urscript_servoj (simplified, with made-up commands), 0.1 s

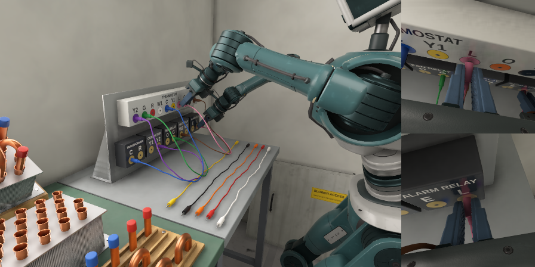R joints 102 40 -123 93 -130 43 -102, 634 -228 935, 70 1 -72, 1 -100 0, 11. L joints 108 -3 -108 68 -109 66 -102, 628 -64 1065, 69 1 -72, 0 -100 -1, 10. Torso joints 393. Base. Camera 118 815 1253, 42 -86 -30, -89 -45 2
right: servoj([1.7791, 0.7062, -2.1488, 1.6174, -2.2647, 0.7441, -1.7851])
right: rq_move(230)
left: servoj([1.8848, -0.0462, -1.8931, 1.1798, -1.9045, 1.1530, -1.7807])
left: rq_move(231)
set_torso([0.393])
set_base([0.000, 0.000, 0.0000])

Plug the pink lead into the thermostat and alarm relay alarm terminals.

right: servoj([1.7643, 0.6804, -2.1446, 1.5585, -2.2490, 0.7168, -1.8079])
right: rq_move(255)
left: servoj([1.8626, -0.0653, -1.8965, 1.1069, -1.9124, 1.1203, -1.8216])
left: rq_move(255)
set_base([0.000, 0.000, -0.0004])
